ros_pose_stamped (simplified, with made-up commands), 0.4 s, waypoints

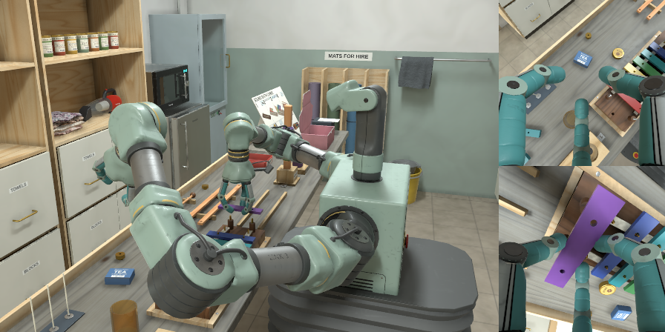R 397 -176 117, 0 0 -100, 0 100 0, 33, tips 0 -27 147, 20 12 146, -20 12 145. L 492 249 326, 53 -53 -67, -38 -85 37, 43, tips 0 30 147, 26 -15 146, -25 -15 147. Base. Camera -67 1060 665, 31 -90 -30, -94 -33 -1
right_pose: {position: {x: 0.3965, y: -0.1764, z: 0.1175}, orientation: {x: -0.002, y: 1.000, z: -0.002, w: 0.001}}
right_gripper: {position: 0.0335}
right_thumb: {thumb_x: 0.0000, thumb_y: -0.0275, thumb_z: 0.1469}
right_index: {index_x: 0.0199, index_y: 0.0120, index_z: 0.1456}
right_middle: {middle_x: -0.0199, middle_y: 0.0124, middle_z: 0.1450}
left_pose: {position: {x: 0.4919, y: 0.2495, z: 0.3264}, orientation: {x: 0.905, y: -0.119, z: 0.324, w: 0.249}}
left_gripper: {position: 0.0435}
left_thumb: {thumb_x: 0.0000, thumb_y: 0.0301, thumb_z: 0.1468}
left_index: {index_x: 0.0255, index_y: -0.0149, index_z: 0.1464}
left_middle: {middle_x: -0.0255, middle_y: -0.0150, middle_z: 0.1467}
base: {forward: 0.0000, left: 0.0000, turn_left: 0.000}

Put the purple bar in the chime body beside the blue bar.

right_pose: {position: {x: 0.3942, y: -0.1391, z: 0.0875}, orientation: {x: -0.002, y: 1.000, z: 0.001, w: 0.001}}
right_gripper: {position: 0.0184}
right_thumb: {thumb_x: 0.0000, thumb_y: -0.0201, thumb_z: 0.1438}
right_index: {index_x: 0.0187, index_y: 0.0068, index_z: 0.1445}
right_middle: {middle_x: -0.0183, middle_y: 0.0068, middle_z: 0.1433}
left_pose: {position: {x: 0.4919, y: 0.2495, z: 0.3264}, orientation: {x: 0.904, y: -0.119, z: 0.325, w: 0.250}}
left_gripper: {position: 0.0438}
left_thumb: {thumb_x: 0.0000, thumb_y: 0.0302, thumb_z: 0.1468}
left_index: {index_x: 0.0255, index_y: -0.0154, index_z: 0.1468}
left_middle: {middle_x: -0.0257, middle_y: -0.0152, middle_z: 0.1468}
base: {forward: 0.0003, left: 0.0004, turn_left: 0.000}
